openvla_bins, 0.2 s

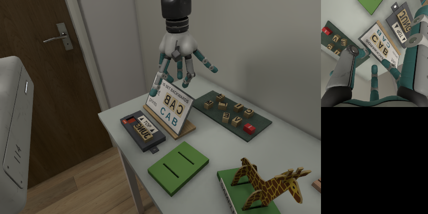R 59 -85 603, 10 80 60, -49 -48 72, 40, tips 0 -28 147, 111 -36 131, 16 22 146, -16 23 146, -109 -35 132. Base. Camera 482, -7 -79 -61

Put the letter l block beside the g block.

163 123 135 123 82 95 63 128 128 128 128 128 128 128 128 128 128 128 128 128 128 128 128 128 128
